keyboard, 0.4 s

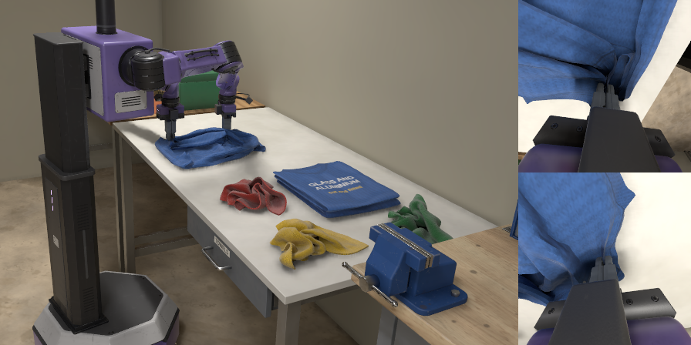R -97 717 2217, 0 100 -1, -33 1 94, 4. L -304 708 2108, 0 100 0, -88 0 -47, 6. Base. Camera 1546, 2 37 93, 100 -5 0

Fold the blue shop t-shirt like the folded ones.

R> d14 r46 s11 i1 e6 l1 z2 L> d7 r40 w4 l1 x5
